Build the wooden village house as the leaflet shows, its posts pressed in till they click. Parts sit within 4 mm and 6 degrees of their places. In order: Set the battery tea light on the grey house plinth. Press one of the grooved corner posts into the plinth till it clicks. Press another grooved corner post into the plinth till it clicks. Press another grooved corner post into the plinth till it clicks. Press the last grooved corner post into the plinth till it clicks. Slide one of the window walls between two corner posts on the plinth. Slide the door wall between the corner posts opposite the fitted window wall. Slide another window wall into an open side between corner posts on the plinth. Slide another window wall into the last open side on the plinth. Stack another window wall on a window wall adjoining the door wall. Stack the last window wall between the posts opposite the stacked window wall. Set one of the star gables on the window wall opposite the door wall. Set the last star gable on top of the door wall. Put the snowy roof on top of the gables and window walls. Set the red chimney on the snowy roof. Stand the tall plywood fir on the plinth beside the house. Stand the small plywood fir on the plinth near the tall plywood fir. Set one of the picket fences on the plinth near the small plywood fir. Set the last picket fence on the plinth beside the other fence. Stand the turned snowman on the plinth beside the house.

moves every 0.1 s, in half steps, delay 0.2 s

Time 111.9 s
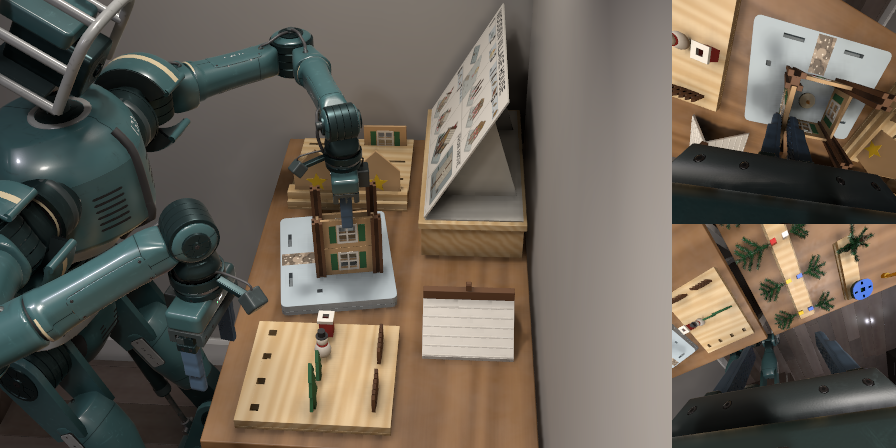C537 R444721474499600500470500405084e377690449 L486763603500600499493501600014e461710675

hold
hold
L499484502
L500458506
L504440525
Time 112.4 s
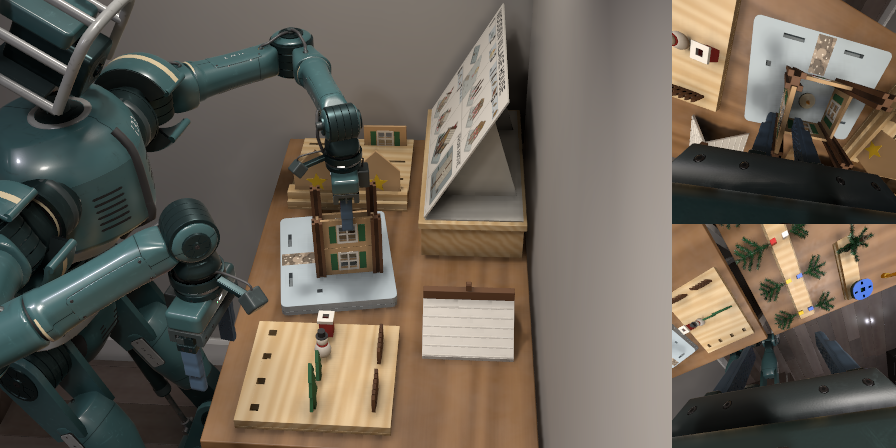C537 R444721474499600500470500405084e377690449 L486763603500600499493501600024e461710675

L511434553500502500500
L516448580502504501500
L518470598502504501500
L518492604500504500500
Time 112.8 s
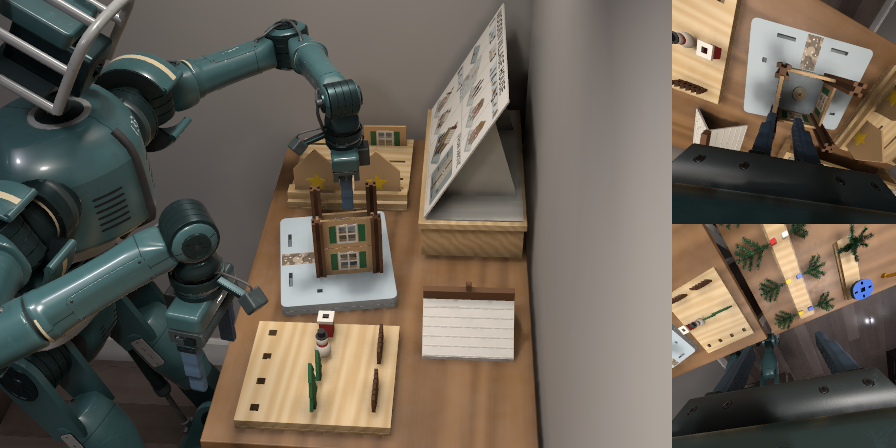C537 R444721474499600500470500405084e377690449 L487752609500600499494501600024e459707679

L519506607500504500500
L520514605500504500500
L519520607502504501500
L519524607502504501500
